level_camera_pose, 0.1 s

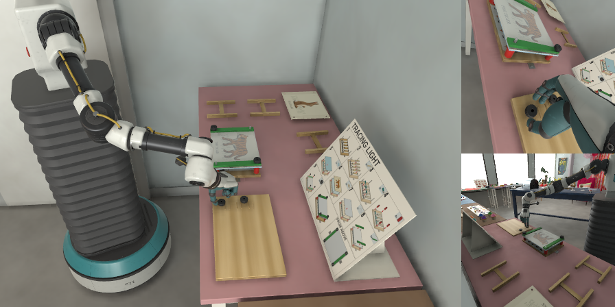R -27 861 843, 0 100 0, 65 0 76, 36, tips 15 21 124, 24 72 125, 6 73 125, -10 41 66, -21 39 59. Base. Camera 906, 0 62 78, 100 -1 0
R493715461500600500565500576036t500500500i500500500m500500500r500500500l500500500 B500500500

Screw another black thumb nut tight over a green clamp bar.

R493718461500600500565500576036m500501500l500501499
